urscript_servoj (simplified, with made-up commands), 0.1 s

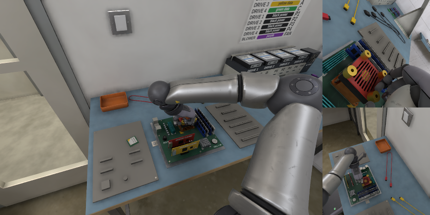R joints 147 55 34 116 95 105 -34, 399 -303 57, -1 1 -100, -24 -97 0, 10, tips 14 23 91, 14 56 92, 5 37 62, -9 33 55. Torso joints 653. Base. Head -30 42. Camera 123 -44 477, 64 -37 -67, -50 -87 0
servoj([2.5657, 0.9567, 0.5912, 2.0294, 1.6601, 1.8373, -0.5877])
rq_move(222)
set_thumb([0.014, 0.023, 0.091])
set_index([0.014, 0.056, 0.092])
set_middle([0.005, 0.037, 0.062])
set_ring([-0.009, 0.033, 0.055])
set_torso([0.653])
set_base([0.000, 0.000, 0.0000])
set_head([-0.5248, 0.7324])

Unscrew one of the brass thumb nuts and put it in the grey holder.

servoj([2.5473, 0.7479, 0.4369, 1.7703, 2.0703, 1.8104, -0.2050])
rq_move(223)
set_index([0.014, 0.056, 0.091])
set_ring([-0.009, 0.034, 0.055])
set_base([0.000, 0.000, -0.0001])
set_head([-0.5269, 0.7324])
